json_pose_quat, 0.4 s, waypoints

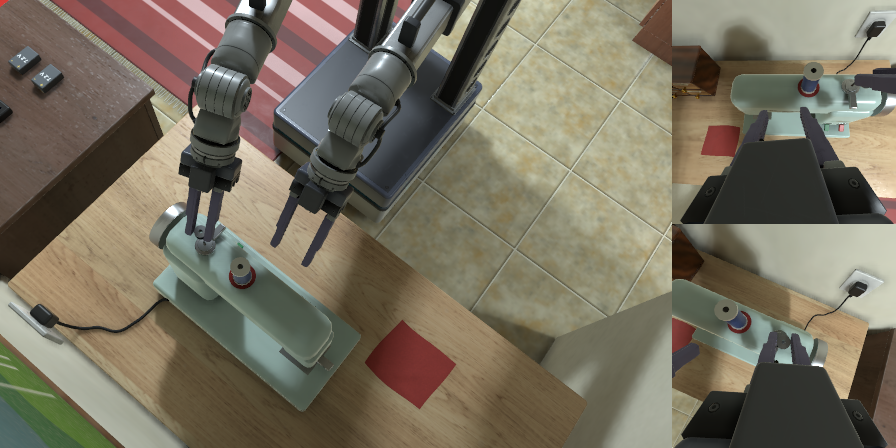R 874 141 298, 55 19 -81, 33 -94 0, 20. L 806 274 305, 63 7 -78, 11 -99 0, 47. Camera 1040 451 1199, -32 -16 -93, -62 78 8
{"right": {"position": [0.874, 0.141, 0.298], "rotation": [0.049, -0.939, -0.160, -0.300], "gripper": 0.020}, "left": {"position": [0.806, 0.274, 0.305], "rotation": [0.018, -0.941, -0.052, -0.334], "gripper": 0.047}}

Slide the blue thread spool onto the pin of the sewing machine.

{"right": {"position": [0.879, 0.150, 0.298], "rotation": [0.051, -0.937, -0.165, -0.302], "gripper": 0.000}, "left": {"position": [0.805, 0.279, 0.306], "rotation": [0.021, -0.940, -0.054, -0.337]}}
